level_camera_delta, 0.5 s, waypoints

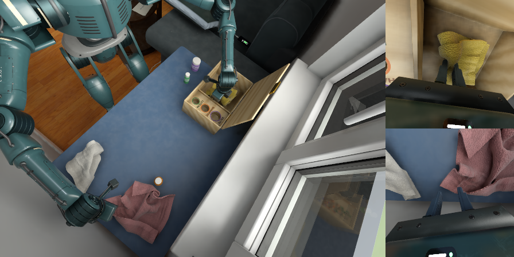R -197 760 -51, 0 100 -1, 93 -1 -37, 36. L 273 793 467, 15 97 20, 58 -25 77, 12. Base. Camera 1576, 16 93 33, 99 -17 0

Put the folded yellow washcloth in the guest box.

R499499501 L500500500495500504521 B500500500
